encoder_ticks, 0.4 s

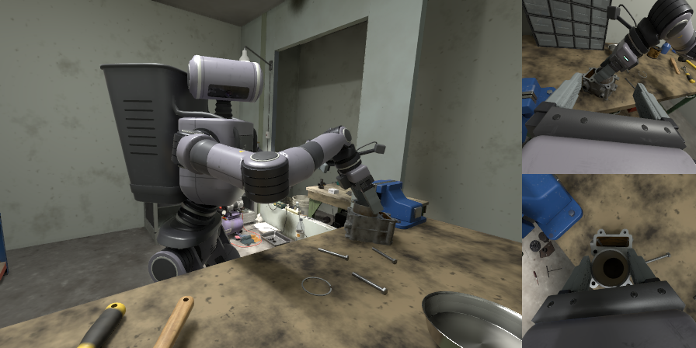R joints 81 40 -72 104 -117 81 46, 543 -163 102, 52 14 -84, 25 -97 -1, 65. L joints 48 22 -40 114 -118 53 -1, 468 -33 181, 39 -88 -26, -91 -41 3, 94. Torso joints 339. Camera 361 -907 297, -17 97 -17, 98 18 3
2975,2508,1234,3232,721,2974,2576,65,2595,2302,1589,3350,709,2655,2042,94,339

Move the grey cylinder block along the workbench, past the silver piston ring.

2976,2513,1220,3231,724,2962,2580,94,2590,2280,1571,3348,628,2653,2076,94,337
